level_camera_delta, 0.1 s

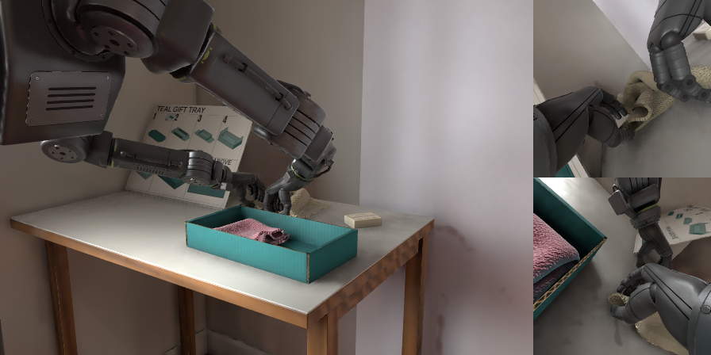R 22 328 1104, -4 100 4, -71 -5 70, 23, tips 13 25 103, 18 59 105, 3 63 104, -10 63 102, -23 64 92. L -33 318 1217, 34 89 30, -67 46 -59, 24, tips 13 -23 103, 17 -58 105, 3 -61 105, -11 -59 102, -23 -61 91. Base. Camera 1082, 0 20 98, 100 1 0

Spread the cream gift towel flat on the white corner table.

R500500500500500500477t503524490i499485496m500489498r500493500l500494500 L498501498500500500499t500499501i500502500m500501500r500502501l500502500 B500500500
